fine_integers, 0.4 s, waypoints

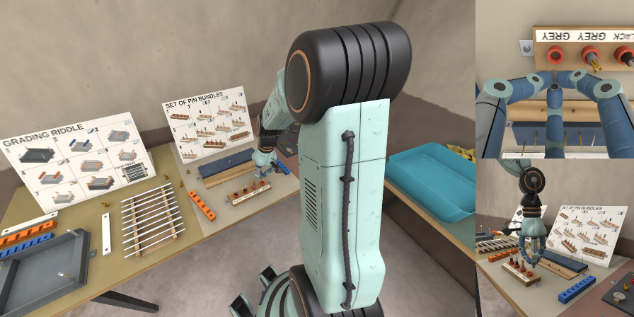R 346 -213 72, 1 -1 -100, 65 76 0, 7, tips 0 -12 146, 10 6 146, -10 5 146. Base. Camera 38 160 638, 56 -44 -71, -62 -79 0
34606,-21286,7157,10751,29397,-46,670,0,-1172,14586,967,559,14612,-971,550,14604,0,0,0

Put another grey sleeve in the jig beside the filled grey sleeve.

34215,-21175,6723,10764,29454,-46,0,0,-717,14374,376,244,14323,-335,237,14239,1,-1,0
